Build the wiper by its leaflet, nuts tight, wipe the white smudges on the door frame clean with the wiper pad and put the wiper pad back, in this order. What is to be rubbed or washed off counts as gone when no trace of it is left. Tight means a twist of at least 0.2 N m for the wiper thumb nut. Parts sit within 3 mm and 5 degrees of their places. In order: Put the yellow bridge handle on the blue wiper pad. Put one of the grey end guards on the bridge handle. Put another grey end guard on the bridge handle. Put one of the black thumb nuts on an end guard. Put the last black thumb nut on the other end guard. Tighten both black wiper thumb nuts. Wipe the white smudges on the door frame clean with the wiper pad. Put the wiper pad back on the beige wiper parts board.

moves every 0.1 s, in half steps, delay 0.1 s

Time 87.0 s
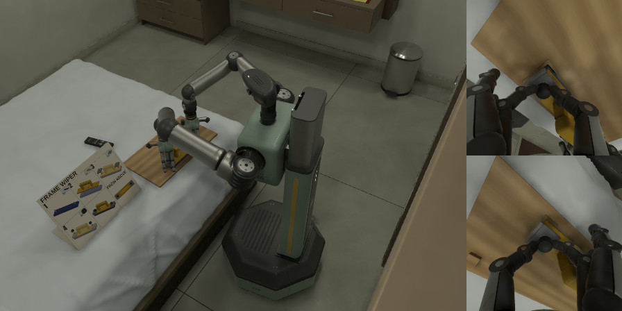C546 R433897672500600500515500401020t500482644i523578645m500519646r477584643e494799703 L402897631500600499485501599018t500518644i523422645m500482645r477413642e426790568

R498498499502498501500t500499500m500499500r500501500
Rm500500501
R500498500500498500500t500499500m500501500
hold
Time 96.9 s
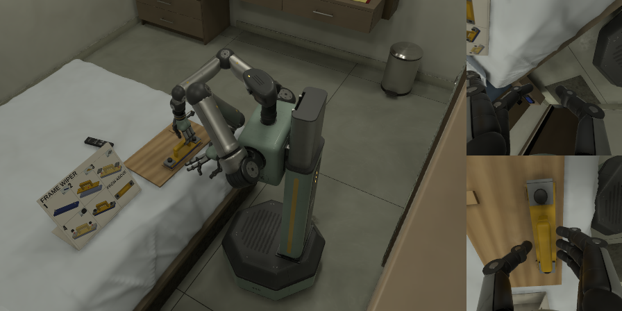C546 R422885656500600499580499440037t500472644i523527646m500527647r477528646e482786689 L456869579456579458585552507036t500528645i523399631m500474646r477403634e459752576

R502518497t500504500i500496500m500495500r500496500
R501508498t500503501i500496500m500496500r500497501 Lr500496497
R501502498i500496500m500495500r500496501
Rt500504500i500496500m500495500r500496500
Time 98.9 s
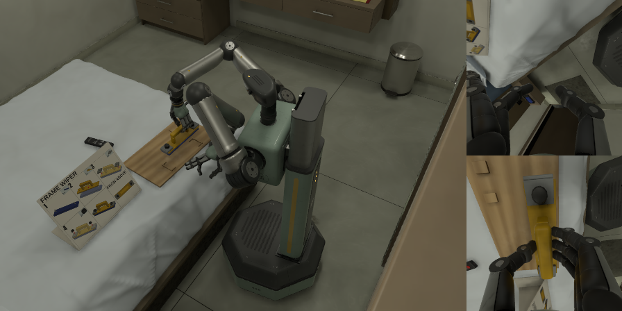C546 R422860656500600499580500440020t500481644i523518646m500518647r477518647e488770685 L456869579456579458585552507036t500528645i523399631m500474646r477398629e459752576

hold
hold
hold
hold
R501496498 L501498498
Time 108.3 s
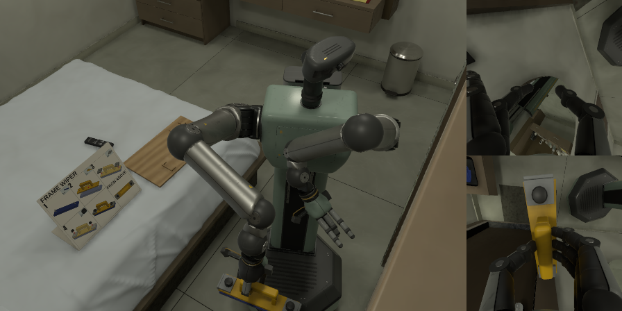C546 R506788397500600501539499592020t500480645i523518646m500518647r477518646e463698454 L573797448551579467472552581036t500528645i523399631m500474646r477398629e577684446

hold
hold
hold
hold
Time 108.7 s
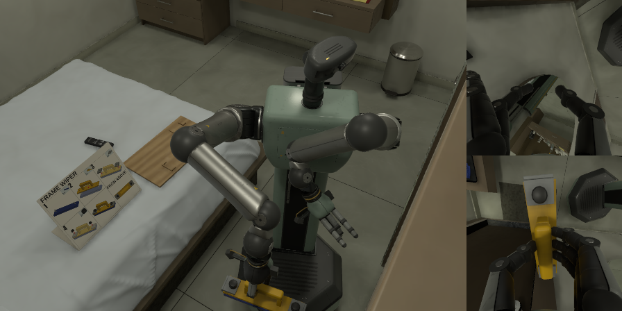C546 R507788396500600501538499592020t500480645i523518646m500518647r477518646e463698454 L574797448551579467472552581036t500528645i523399631m500474646r477398629e578684447

hold
R505488503497498500500
R510452507480484501500
R516412509461468500500
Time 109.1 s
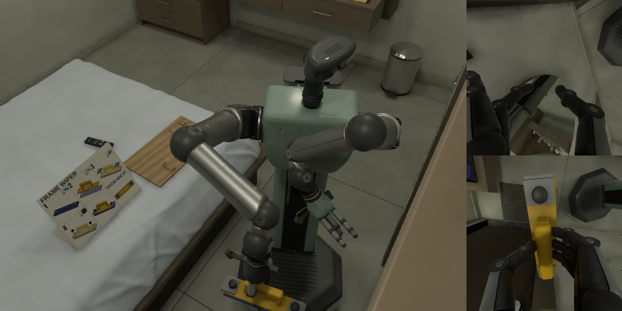C546 R508784396500600495533505594020t500480645i523518646m500518647r477518646e461695456 L574797448551579467472551581036t500528645i523399631m500474646r477398629e578684447

R518392513454462499500
R520390514453460501500
R519394511453460501500e453464570
R519396508454460499500e452474572
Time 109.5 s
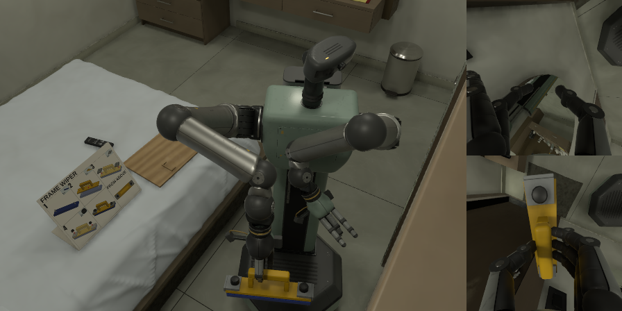C546 R511764398504593465509535593020t500480645i523518646m500518646r477518646e451686472 L574797449551579467472552581036t500528645i523399631m500474646r477398629e578684446

R520396507454460499500e449486569
R520396509452460498500
R519400511453462494500
R518408510456462486500
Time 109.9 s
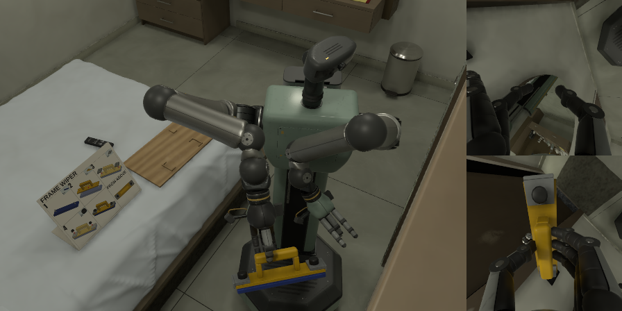C546 R515742398519576438483565574020t500480645i523518646m500518646r477518646e439685486 L574797448551579467472552581036t500528645i523399631m500474646r477398629e578684446

R515418506460460477500
R515428503463460472500e425576548
R515428503464460468500
R518428505464460468500
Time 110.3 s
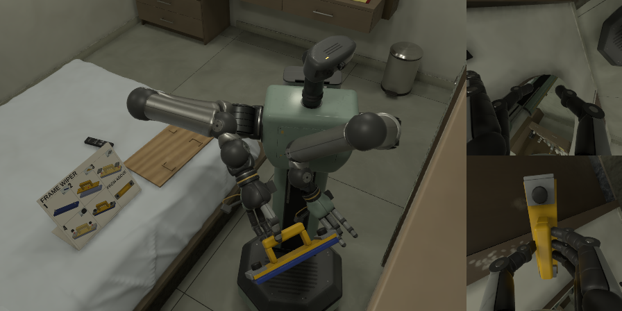C546 R519724399549550428478586545020t500480645i523518646m500518646r477518646e424700497 L574797449551579467472552581036t500528645i523399631m500474646r477398629e578684446

R519428504464460468500
R519426504462460466500
R518426503462460466500
R516432501465462470500
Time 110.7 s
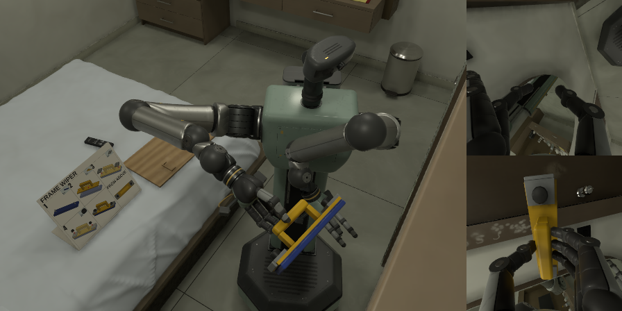C546 R522708400577517438490599514020t500480645i523518646m500518646r477518646e417714499 L574797449551579467472552581036t500528645i523399631m500474646r477398629e578684446

R512460501478476480500
hold
R505496503
hold
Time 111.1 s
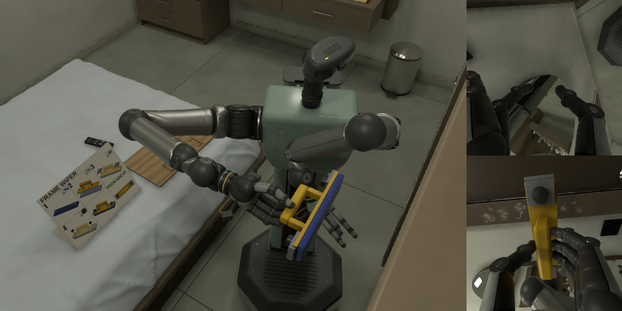C546 R524701400586500448500600500020t500480645i523518646m500518646r477518646e417717497 L574797448551579467472552581036t500528645i523399631m500474646r477398629e578684446

hold
hold
hold
hold
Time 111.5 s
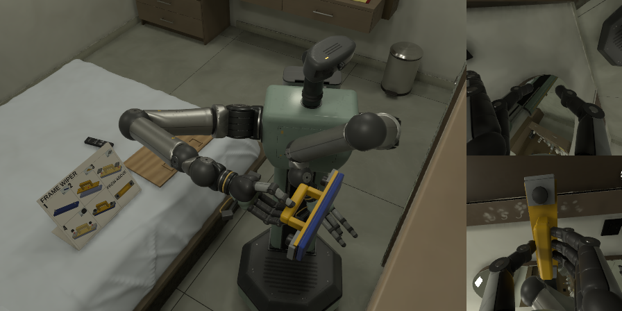C546 R524701400586500448500600500020t500480645i523518646m500518646r477518646e417717497 L574797449551579467472552581036t500528645i523399631m500474646r477398629e578684446

hold
R507496505
Re503492500
hold
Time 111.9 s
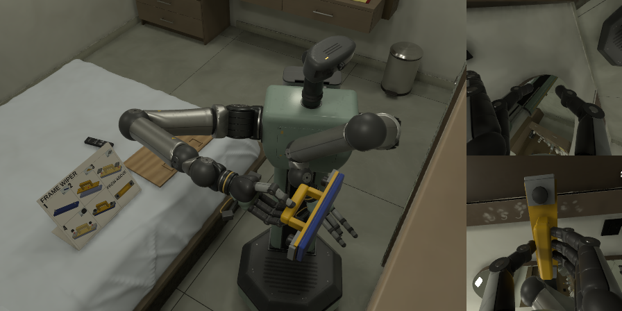C546 R524700400586500448500600500020t500480645i523518646m500518646r477518646e417717497 L574797449551579467472552581036t500528645i523399631m500474646r477398629e578684446

hold
hold
R516454491
R531410480
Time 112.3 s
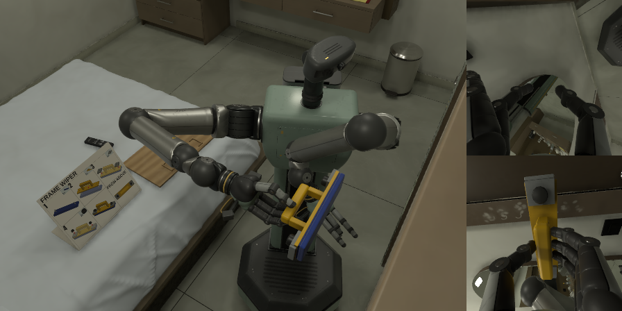C546 R525697399586500448500600500020t500480645i523518646m500518646r477518646e418715496 L573797449552579467472552581036t500528645i523399631m500474646r477398629e578684446

R539392476
R539394476500502500500
R534394475498504499500e545440468
R533392477
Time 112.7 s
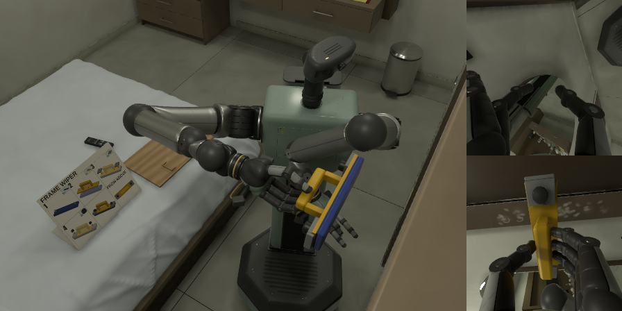C546 R533674393585500448500600500020t500480645i523518646m500518646r477518646e427702488 L574797448551579467472552581036t500528645i523399631m500474646r477398629e578684446

R532394479498502499500
R533394477
R536394474500502500500t500524489i500488496m500486495r500487495
R537394475
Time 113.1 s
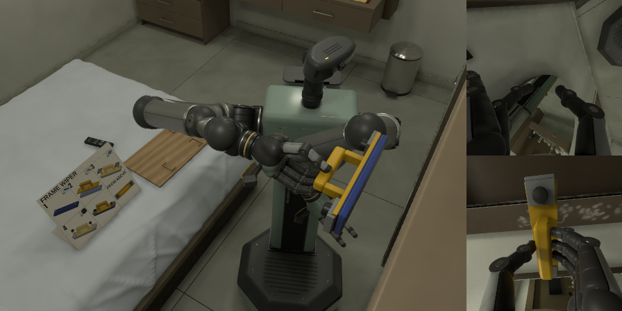C546 R540649386585501447499600500020t500480645i523518646m500518646r477518646e439690481 L574797448552579467472552581036t500528645i523399631m500474646r477398629e578684447

R536394476498504499500e574442478
R535394478e580444483
R534392480
R532402479
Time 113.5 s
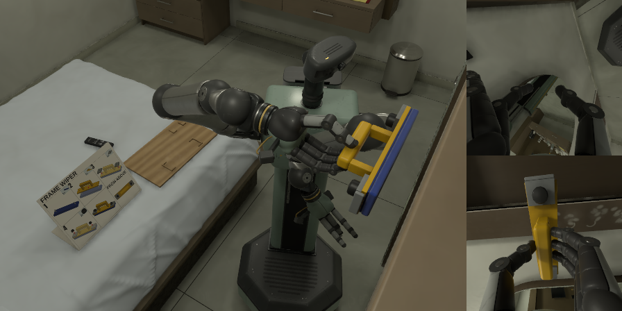C546 R546629381584501446499600500020t500480645i523518646m500518646r477518646e457677476 L574797449552579467472552581036t500528645i523399631m500474646r477398629e578684446

R527438482
R520476489
R508494496
hold
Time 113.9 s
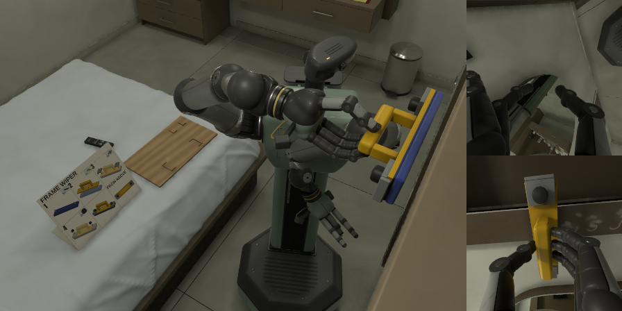C546 R550622378584501446499600500020t500480645i523518646m500518646r477518646e467674474 L574797448551579467472552581036t500528645i523399631m500474646r477398629e578684446

hold
R501496506498502499500
hold
hold
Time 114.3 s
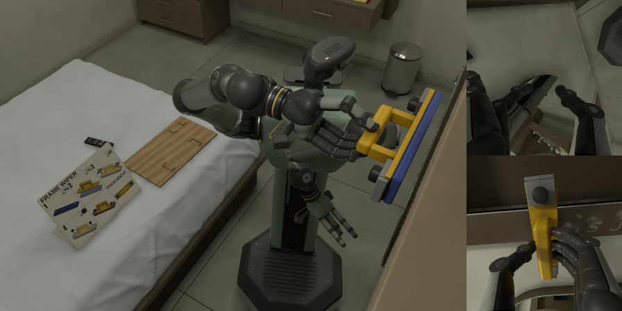C546 R550621378584500445500600500020t500480645i523518646m500518646r477518646e467674474 L574797449551579467472552581036t500528645i523399631m500474646r477398629e578684447

hold
hold
R502498504
hold
R512496501
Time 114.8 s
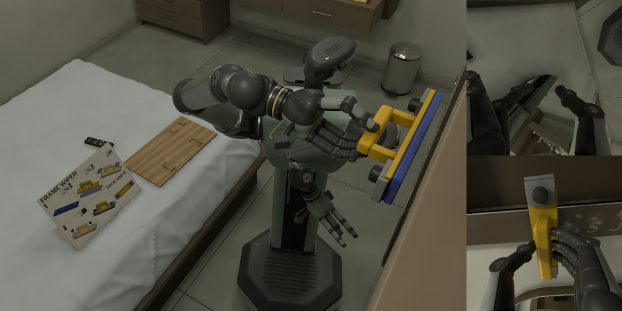C546 R550622378584500445500600500020t500480645i523518646m500518646r477518646e466674474 L574797448551579467472552581036t500528645i523399631m500474646r477398629e578684446

R525496493
R532496489501498498500
R528498488
R516498494498500499500
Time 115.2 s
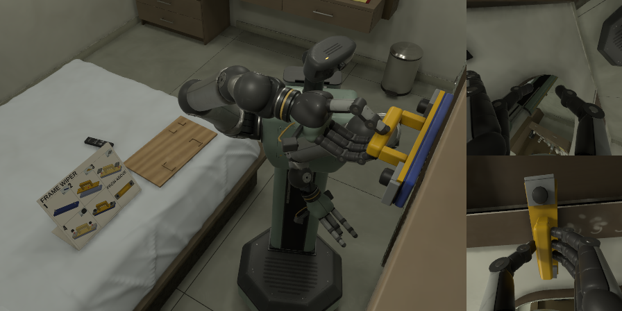C546 R555621375584500446500600501020t500480645i523518646m500518646r477518646e472674471 L574797448551579467472552581036t500528645i523399631m500474646r477398629e578684447

hold
R507498500
hold
hold
R506544502
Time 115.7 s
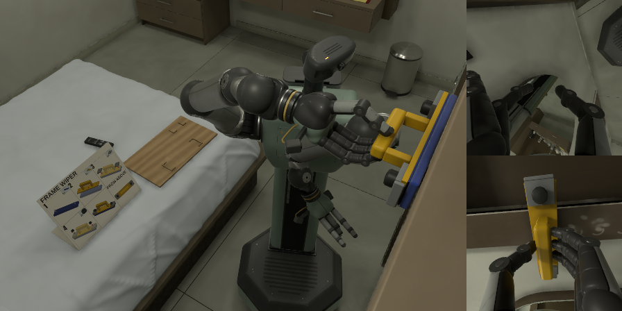C546 R555621375584500446500600500020t500480645i523518646m500518646r477518646e472674471 L574797449551579467472552581036t500528645i523399631m500474646r477398629e578684447

R506592502
R502614501
R504612501
R505608503
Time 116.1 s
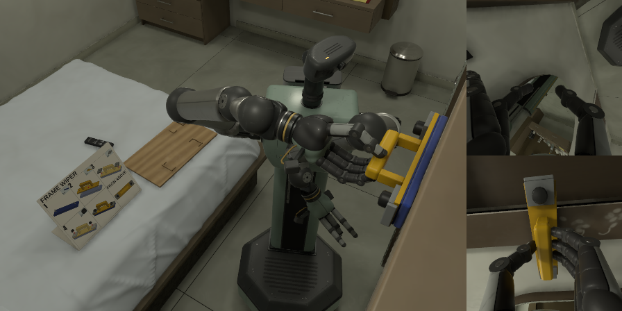C546 R555640375584499446500600499020t500480645i523518646m500518646r477518646e457683470 L574797448551579467472552581036t500528645i523399631m500474646r477398629e578684446

R507608507e453542494
R505606506e460540494
R505606503501498498500e465544490
R503606502e469546488
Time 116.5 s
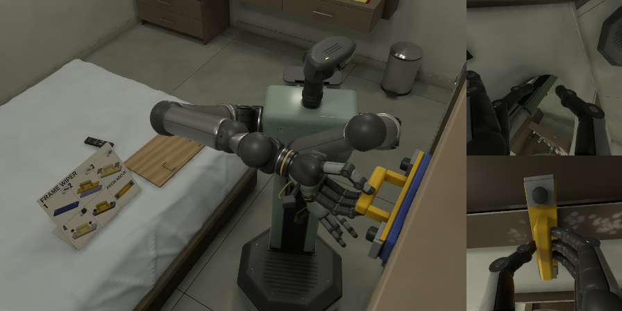C546 R555664375584499445500600499020t500480645i523518646m500518646r477518646e447692470 L574797449551579467472552581036t500528645i523399631m500474646r477398629e578684446

R503608502
R505608503
R505604503
R505606503
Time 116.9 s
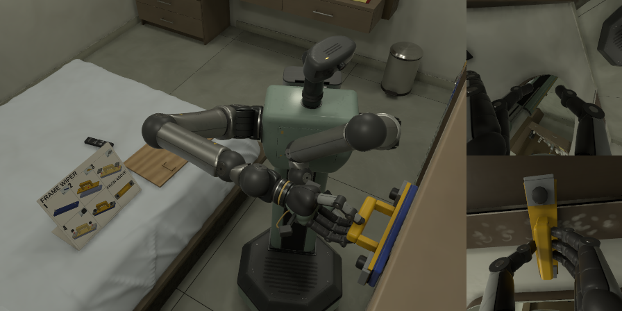C546 R555691375584499446501600500020t500480645i523518646m500518646r477518646e441702467 L574797448551579467472552581036t500528645i523399631m500474646r477398629e578684446

R505608503e488544486
R502606504e489544488
R503604502
R503606502
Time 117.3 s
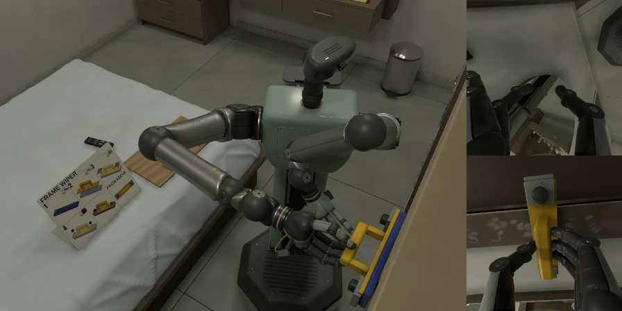C546 R555712375584499446501600500020t500480645i523518646m500518646r477518646e438713465 L574797449551579467472552581036t500528645i523399631m500474646r477398629e578684447

R504606505
R502606504
R503606502e503550482
R503604502
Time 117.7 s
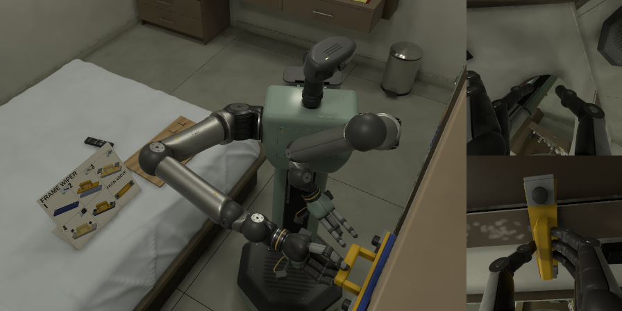C546 R555736375584500446500600500020t500480645i523518646m500518646r477518646e437724461 L574797448551579467472552581036t500528645i523399631m500474646r477398629e578684446

R505598503
R504562505
R502518504
hold
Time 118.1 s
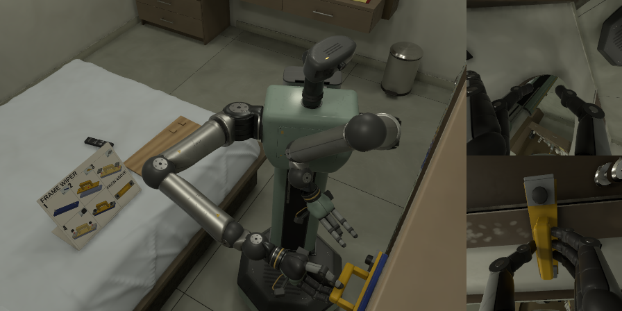C546 R555753375584499446501600499020t500480645i523518646m500518646r477518646e437732460 L574797448551579467472552581036t500528645i523399631m500474646r477398629e578684446

hold
hold
hold
R502496501
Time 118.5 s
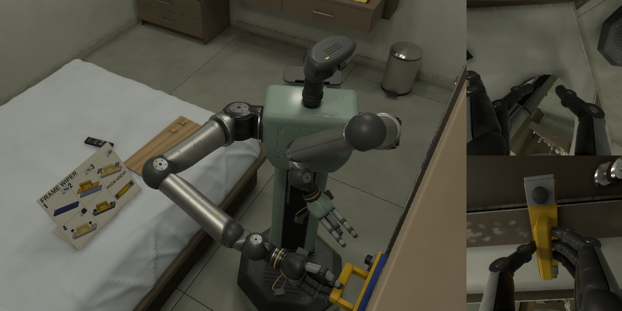C546 R555753375584499446500600500020t500480645i523518646m500518646r477518646e437732460 L574797448551579467472552581036t500528645i523399631m500474646r477398629e578684446

hold
hold
R503496502
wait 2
R503452502
R504404501
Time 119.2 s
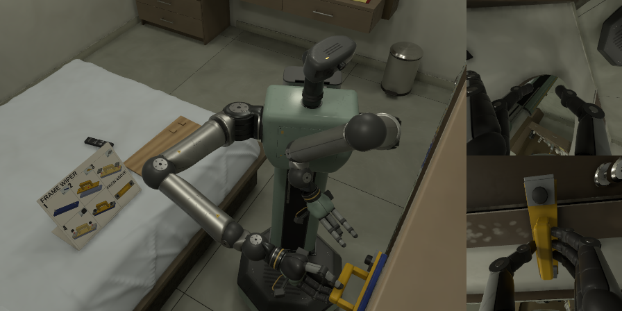C546 R555750375584500446500600500020t500480645i523518646m500518646r477519646e437730460 L574797448551579467472552581036t500528645i523399631m500474646r477398629e578684446

R504380501e501436513
R503388502
R503386502500500500500
R502388501
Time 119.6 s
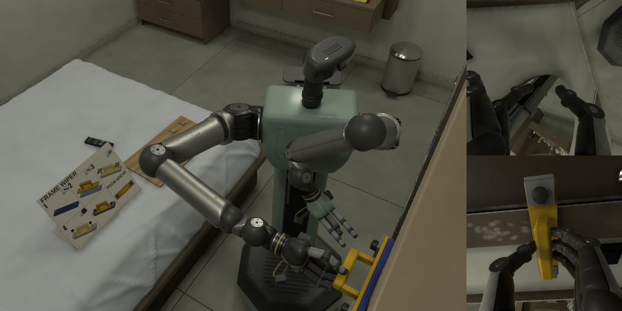C546 R555728375584499446500600500020t500480645i523518646m500518646r477518646e437718463 L574797449551579467472552581036t500528645i523399631m500474646r477398629e578684447

R503388500
R504390501r500487496e512450511
R505388503e516446511
R505386503
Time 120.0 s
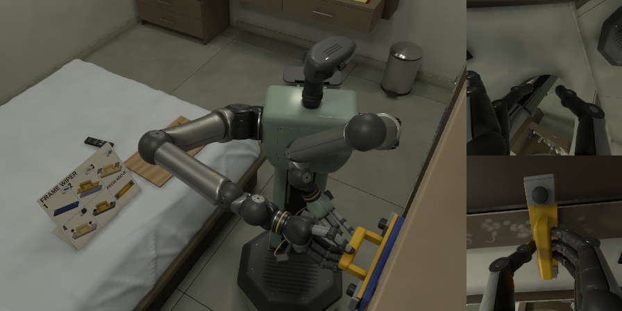C546 R555701375584500446500600500020t500480645i523518646m500518646r477519646e439706466 L574797448552579467472552581036t500528645i523399631m500474646r477398629e578684446

R503388502
R503386500
R504388501
R503388502e531452507
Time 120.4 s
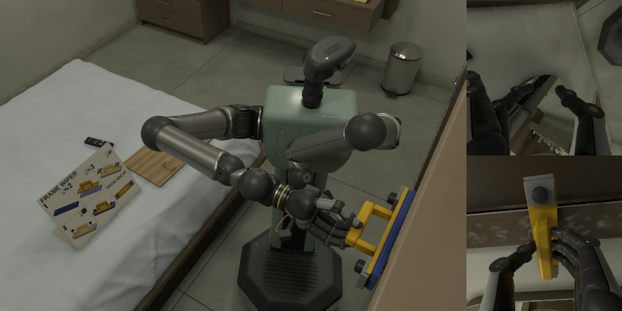C546 R555680375584500446500600500020t500480645i523518646m500518646r477519646e444697468 L574797449551579467472552581036t500528645i523399631m500474646r477398629e578684446

R506388502
R505386503
R503390502
R504388501
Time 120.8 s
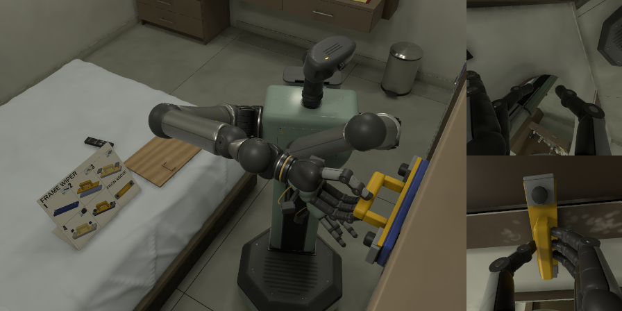C546 R555656375584500446500600500020t500480645i523518646m500518646r477519646e452687470 L574797449552579467472552581036t500528645i523399631m500474646r477398629e578684446

R504386501
R503386502
R505386503497502500500
R506396502
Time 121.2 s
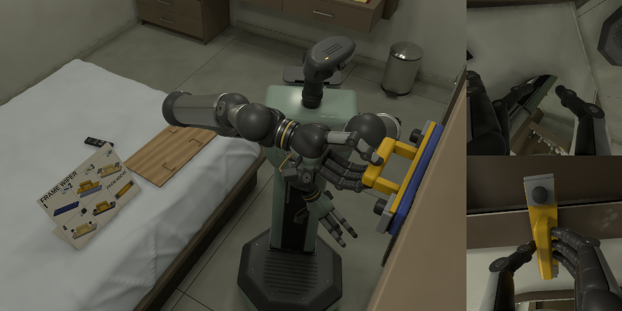C546 R554632375585500447500600500020t500480645i523518646m500518646r477519646e465677470 L574797448552579467472552581036t500528645i523399631m500474646r477398629e578684446

R505434503
hold
hold
hold
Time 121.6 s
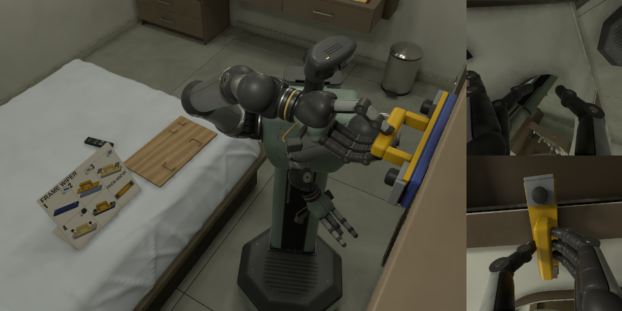C546 R555621376584500446500600500020t500480645i523518646m500518646r477519646e472674471 L574797449551579467472552581036t500528645i523399631m500474646r477398629e578684446

R504546501501500498500
R506590502e429536497
R502612501
R502610501
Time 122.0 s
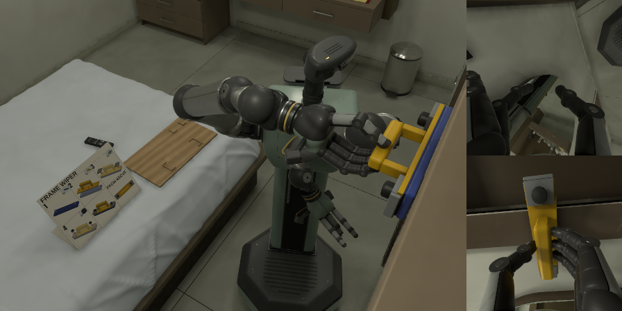C546 R555633375584500446500600500020t500480644i523518646m500518646r477519646e460680471 L574797449551579467472552581036t500528645i523399631m500474646r477398629e578684446

R505608503
R507608505
R507608505
R505608503
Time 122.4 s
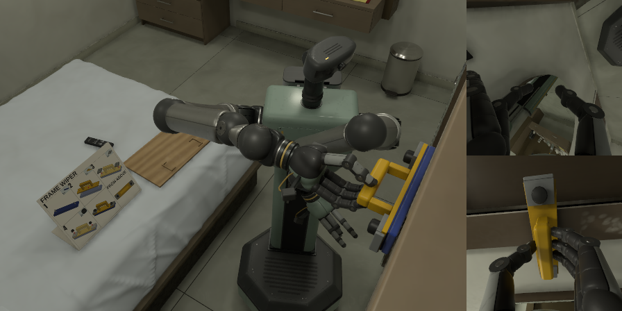C546 R555658375584500446500600500020t500480644i523518646m500518646r477519646e449690469 L574797448551579467472552581036t500528645i523399631m500474646r477398629e578684446

R505606503e470542491
R505608503e474542492
R505606503e476544488
R503608502e479550485
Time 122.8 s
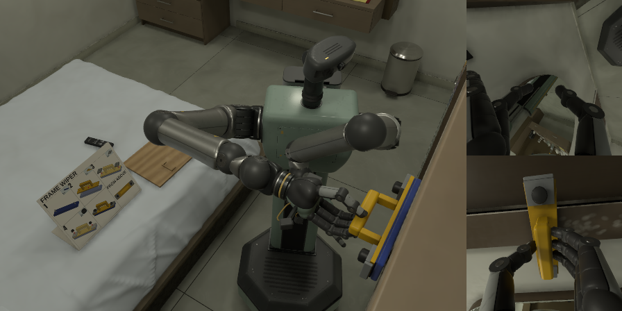C546 R555682375584500446500600500020t500480644i523518646m500518646r477519646e442699468 L574797448551579467472552581036t500528645i523399631m500474646r477398629e578684446

R505604503e483548486
R505608503e486550485
R505606503e487552484
R503606502e490552483
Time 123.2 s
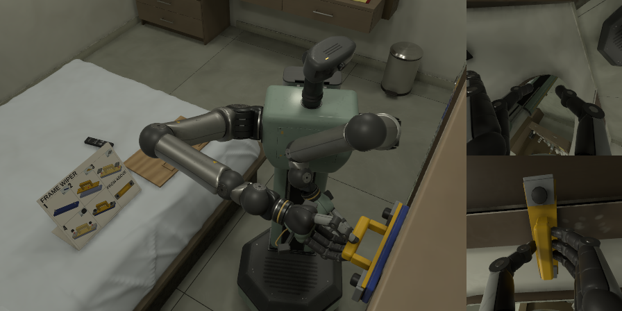C546 R555706375584500446500600500020t500480644i523518646m500518646r477519646e438710465 L574797449551579467472552581036t500528645i523399631m500474646r477398629e578684446

R505606503e495552482
R505606503501498498500e498554482
R503606502e497556483
R505604503e504554481
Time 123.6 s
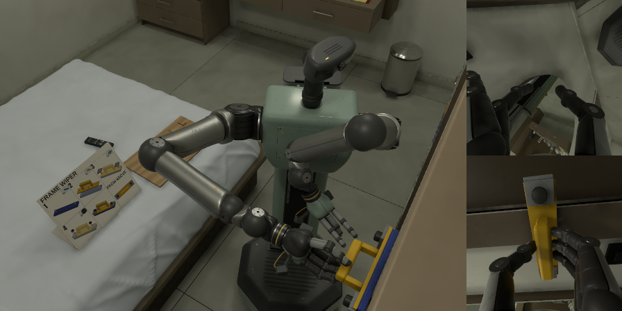C546 R555730375584500446500600500020t500480644i523518646m500518646r477519646e437721462 L574797449551579467472552581036t500528645i523399631m500474646r477398629e578684447

R505606503
R505600503
R503558502
R503518502
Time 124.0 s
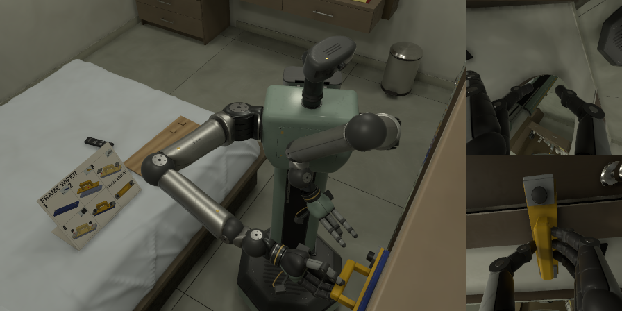C546 R555752375584500446500600500020t500481644i523518646m500518646r477519646e437732459 L574797448551579467472552581036t500528645i523399631m500474646r477398629e578684446

hold
R505496503
hold
hold
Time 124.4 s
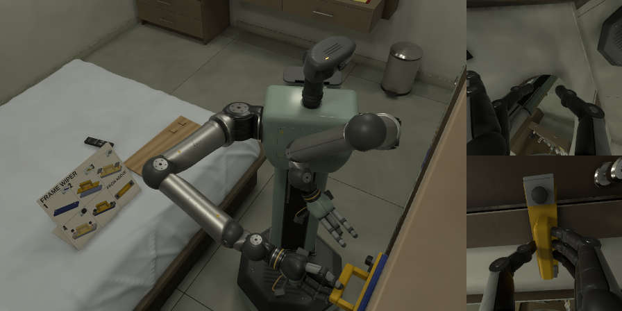C546 R555752375584500446500600500020t500481644i523518646m500518646r477519646e437732459 L574797449551579467472552581036t500528645i523399631m500474646r477398629e578684446

R482492515
R463488528
R453484533
R451490534500502500500
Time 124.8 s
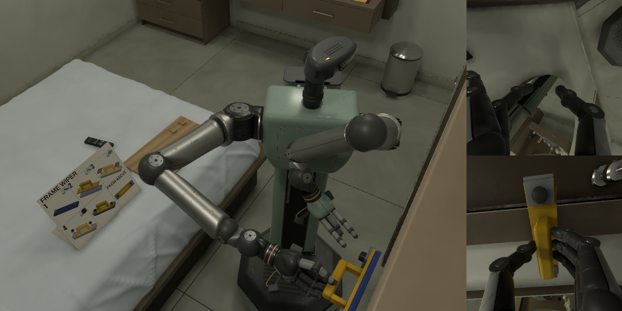C546 R549751379584500446500600500020t500480644i523518646m500518646r477519646e432731466 L574797448551579467472552581036t500528645i523399631m500474646r477398629e578684446

R443520536511518505500e459490552
R438554540525536510500
R437568541528542512500
R435570540530544513500
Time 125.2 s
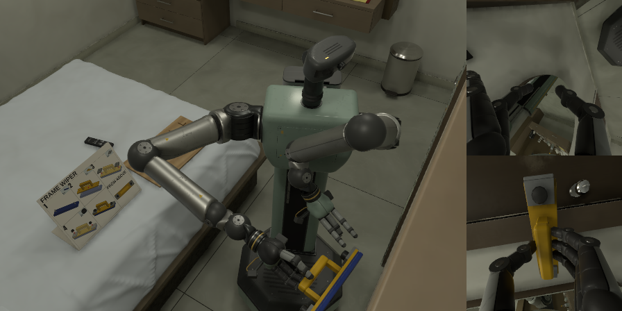C546 R535761387570514430495599515020t500480644i523518646m500518646r477519646e423730478 L574797449551579467472552581036t500528645i523399631m500474646r477398629e578684446

R435568540530544513500
R440566536527540514500e488484524
R464540524518526510500e501484506
R490512508
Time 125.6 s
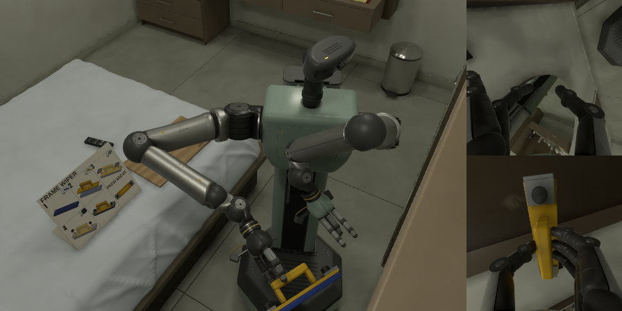C546 R522774394547533418494594534020t500480644i523518646m500518646r477519646e420728484 L574797449551579467472552581036t500528645i523399631m500474646r477398629e578684446

hold
hold
hold
B497499495
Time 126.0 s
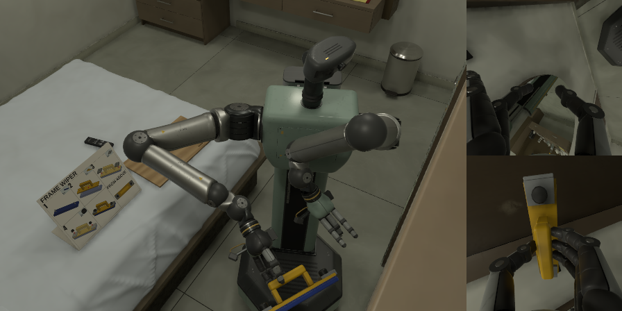C546 R522774394547534418494593535020t500480644i523518646m500518646r477519646e420727483 L574797448551579467472552581036t500528645i523399631m500474646r477398629e578684446

B490498486
B483496476
B476494466
B470493457
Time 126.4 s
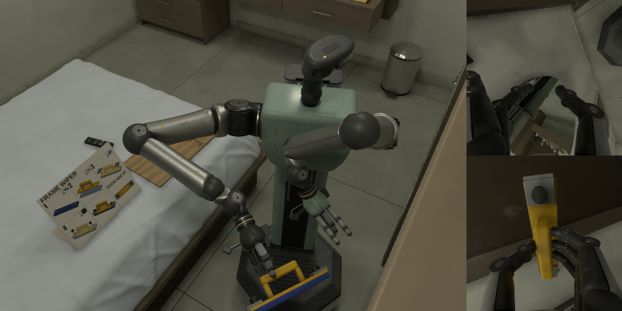C546 R513775403541534416496593536020t500480644i523518646m500518646r477519646e417727500 L568797454549579464477551583036t500528645i523399631m500474646r477398629e572684452

B464492448
B459491440
B455491433
R504496505498500499500 B452491429
